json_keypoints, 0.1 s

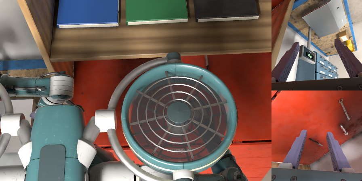R 375 -321 148, 50 1 -87, 62 69 36, 45. L 331 128 311, 27 46 -85, -90 43 -5, 80. Camera -237 -190 1409, 48 3 -88, -3 -100 -5
{"right": {"points": [315.8, -321.9, 252.1, 355.1, -343.7, 136.1, 395.7, -298.7, 159.7]}, "left": {"points": [298.8, 73.2, 412.6, 286.2, 149.8, 308.3, 376.2, 106.6, 313.6]}}

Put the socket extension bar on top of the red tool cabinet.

{"right": {"points": [320.1, -317.1, 238.4, 362.3, -325.7, 121.7, 413.7, -307.6, 157.1]}, "left": {"points": [298.9, 73.2, 412.6, 286.2, 149.8, 308.3, 376.2, 106.5, 313.5]}}
